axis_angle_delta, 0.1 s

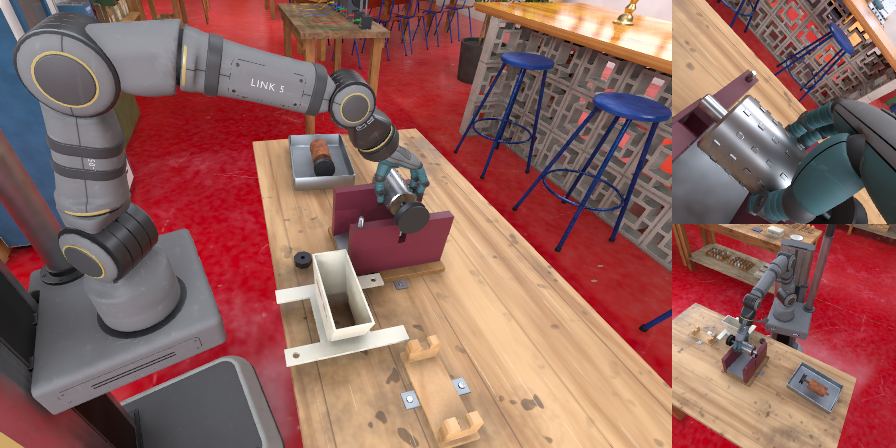R 516 -120 154, 1 1 -100, 97 -26 1, 44, tips 13 11 105, 18 67 105, 3 68 105. Camera 154 -511 516, 40 65 -64, 87 -49 4

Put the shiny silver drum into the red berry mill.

position: 0.0 0.0 -2.8; rotation: 0.72 -0.15 -0.68 0.5; gripper: 2.9; thumb: 0.4 3.5 -1.1; index: -0.1 -2.4 -0.5; middle: 0.0 -1.3 -0.3
